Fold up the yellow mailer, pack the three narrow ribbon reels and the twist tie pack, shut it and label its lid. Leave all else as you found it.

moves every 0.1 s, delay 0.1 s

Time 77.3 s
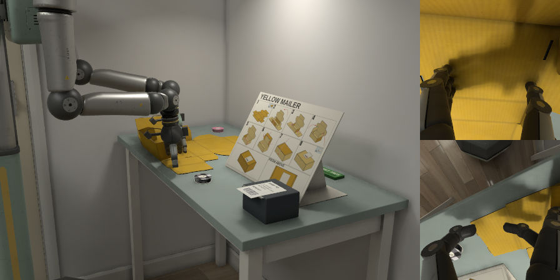C516 R467625625508600503486498599044t500468629i523600631m500529630r477603629e393559566 L461625692504600501458501591126t500576644i523425646m500426646r477426646e371550682

R504499531498482500500 Lm500504501
R497501527498485500500
R491502523499488499500i500504496 Lt500491504r500502501
R485503516500493499500
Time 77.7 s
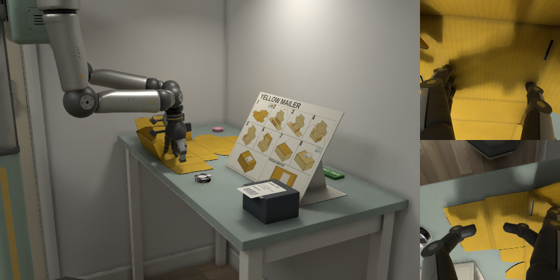C516 R468625637508600503463500593044t500468629i523600631m500529630r477603629e402558572 L461625692504600501458501591126t500577644i523425646m500426646r477426646e371550682

R482504510i500504495 Lm500504502
R485503505i500505495 Lt500490504
R494501501i500505494 Li500509504
R511497493500502501500i500505494
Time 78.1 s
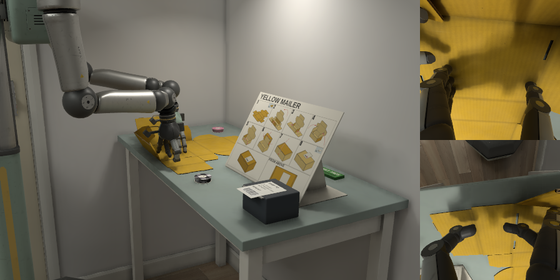C516 R463626641508600504459500591044t500468629i523601631m500529630r477603629e402558571 L461625692504600501458501591126t500576645i523425646m500426646r477426647e371550682

R526495483501503501500i500505494 Li500510504
R530496469502501501500i500505493
R527499460503498501500i500505494
R528502465506498503500i500503497
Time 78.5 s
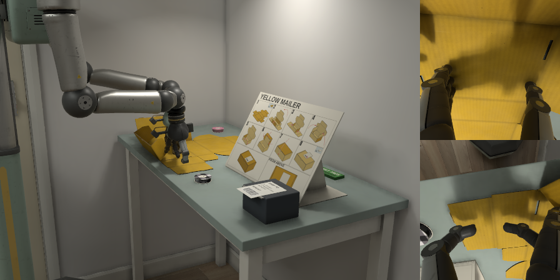C516 R472625631507600506461497592044t500468629i523602630m500529630r477603629e401558572 L461625692504600501458501591126t500576645i523425647m500426646r477426646e371550682

R528503478508499504500 Lt500490504r500502502
R517507492506499502500i500502498
R506511498i500502498 Li500511503r500502501
R500508499
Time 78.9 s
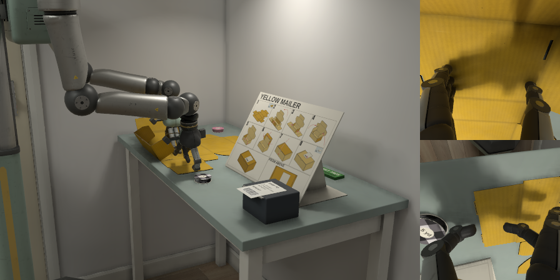C516 R481628623503599515459487590044t500468629i523602630m500529630r477603629e401558578 L461625692504600501458501591126t500576645i523425647m500426647r477426647e371550682

R499502499499501500500i500502498
hold
R500500501 Lt500489504
hold
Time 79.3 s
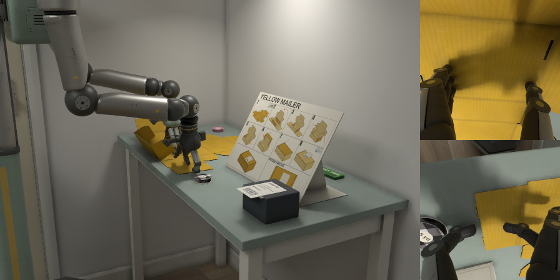C516 R481629623503599515459488591044t500468629i523602630m500529630r477603629e402558576 L461625692504600501457501591126t500576645i523426646m500426647r477426647e371550682

R501502501500499500500
R502504501 Lr500502500
R503505502
R503505502500499500500 Li500511504
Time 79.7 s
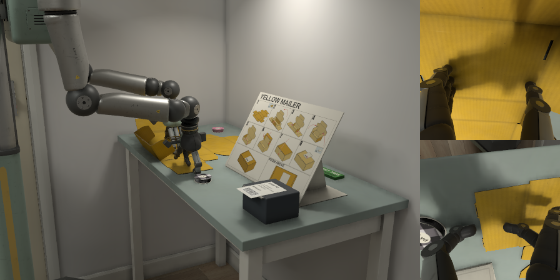C516 R481630623503599515459488590044t500468629i523602630m500529630r477603629e403558576 L461625692504600501457501591126t500576645i523426646m500426647r477426647e371550682

hold
R499502501
Lm500504502
hold
Lt500489503i500512504
R498501504
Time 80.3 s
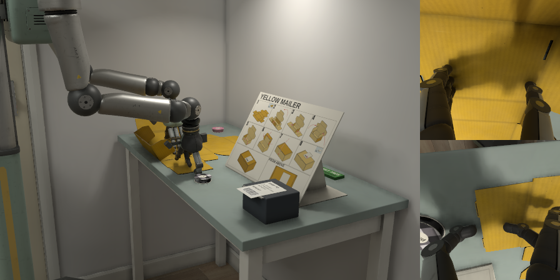C516 R482631623503599514458488590043t500469628i523602630m500529630r477603629e404558576 L461625692504600501457501591126t500576645i523425646m500426647r477426646e371550683

R497500506
R496500507t500499501
R496500506t500499501 Lt500488504
R496500506 Lr500503502
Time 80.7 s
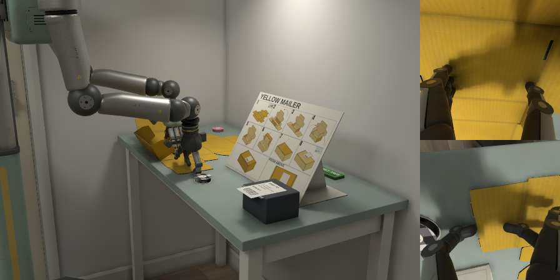C516 R481631625503599514458488590044t500468629i523602630m500529630r477603629e404558576 L461625692504600501458501591126t500576644i523425646m500426647r477426646e371550682

R497499506t500500501 Lt500488505
R497495505t500501501 Li500513505
R498491504 Lm500505501
R498487504t500504499
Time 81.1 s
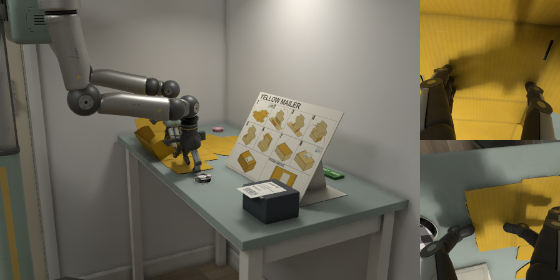C516 R481629626503599515458488590047t500465631i523602630m500529630r477603629e403558577 L461625692504600501458501591126t500576645i523426647m500426647r477426647e371550682

R498484505t500505498
R497483507t500506498 Lt500487505
R496483509t500507498
R494482512t500508497 Lr500502500
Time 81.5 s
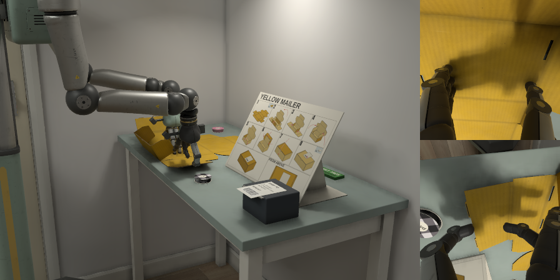C516 R480623627503599515458488590048t500464631i523601630m500529630r477603629e402558580 L461625692504600501458501591126t500576645i523426647m500427646r477426647e371550682

R493482515t500509497 Lm500503502
R492484517t500509497
R492487516t500509497 Li500513504
R499495502
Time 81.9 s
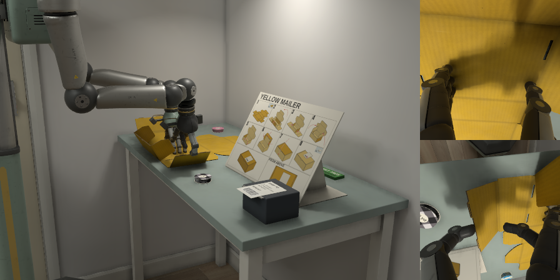C516 R478615632503599514458488590045t500467628i523601630m500529630r477603629e399558584 L461625692504600501458501591126t500576645i523426647m500426647r477426646e371550682

R508504485
R512516478t500500501
R510525480t500496501 Li500513504
R506530487t500495502
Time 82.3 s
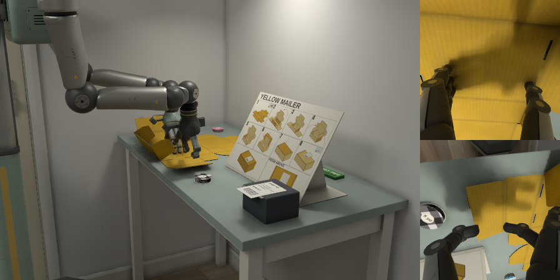C516 R481619627502599515458488590039t500473627i523601630m500529630r477603629e400558584 L461625692504600501457501591126t500575645i523426647m500426647r477426646e371550683

R502530496 Lr500502501
R496519509i500502498 Lm500503501
R491504519
R490483520501501498500
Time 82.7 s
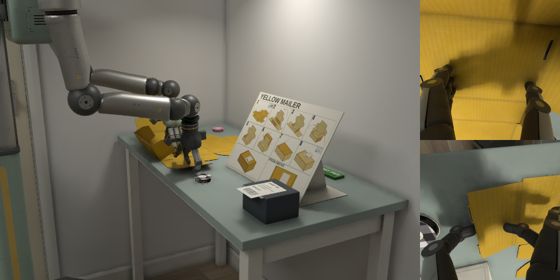C516 R481629627502599515458488590043t500469629i523601630m500529630r477603629e404558577 L461625692504600501457501591126t500576645i523426647m500426647r477426646e371550683

R491467516502500496500
R492461515502498494500
R490463516502495492500
R489467517502490491500
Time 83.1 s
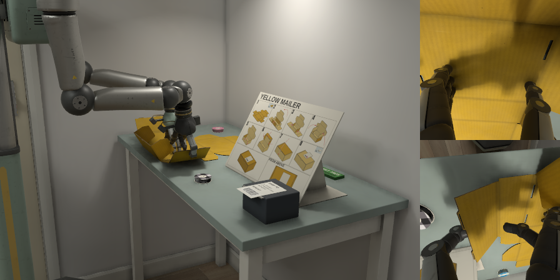C516 R477614635511598518454489588044t500468629i523601631m500529630r477603629e397558579 L461625692504600501457501591126t500576645i523426647m500426647r477426647e371550682

R487471519501486491500 Li500514503
R486475521500484491500t500501499
R485480522500485491500 Lr500502501
R484483523500485490500 Li500513504
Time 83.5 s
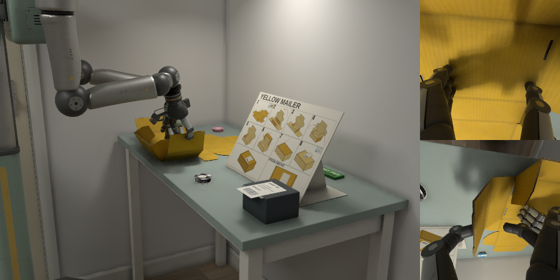C516 R472604643519596521437495577044t500468629i523601631m500529630r477603629e395559577 L461625692504600501457501590126t500576645i523427646m500426647r477426647e371550683

R484486524500485490500
R484489526499484491500 Lm500503500
R485493524499486492500 Lt500488504i500512505
R489496516499491494500
